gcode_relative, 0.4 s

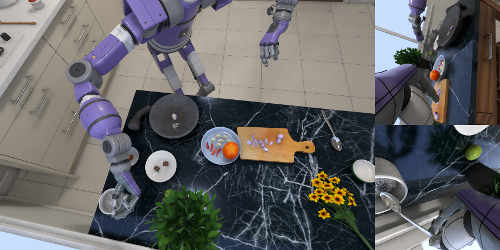R 592 -647 126, 53 -85 -8, 62 45 -64, 0, tips 15 39 124, 24 52 125, 6 51 126, -10 43 55. L 458 150 160, 55 -5 -83, -4 100 -9, 25, tips 15 -19 125, 15 -74 126, 6 -44 74, -10 -40 66. Camera 746 -420 773, -38 19 -91, 58 81 -7

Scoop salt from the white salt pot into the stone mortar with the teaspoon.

T1 G91 G1 X-3.9 Y-0.5 Z-13.9 A-0.7 B-0.1 C1.4 S0.0
